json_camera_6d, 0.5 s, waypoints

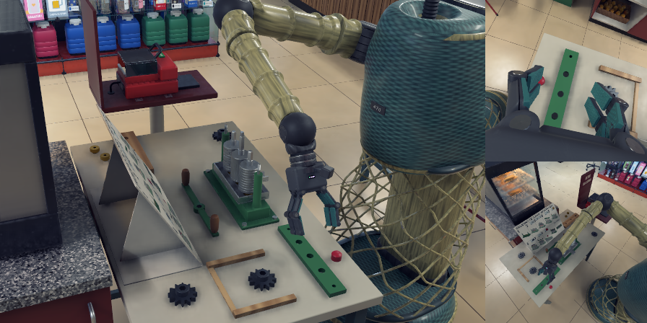R 172 153 1436, 18 98 2, -92 18 -36, 85. Base. Camera 969, 4 -86 -51
{"arm": {"position": [0.172, 0.153, 1.436], "rotation": [0.360, -0.049, -0.932, -0.915, 0.176, -0.363], "gripper": 0.085}, "base": [0.000, 0.000, 0.000]}

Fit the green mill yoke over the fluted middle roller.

{"arm": {"position": [0.174, 0.161, 1.438], "rotation": [0.358, -0.052, -0.932, -0.916, 0.172, -0.362], "gripper": 0.085}, "base": [0.000, 0.000, 0.000]}
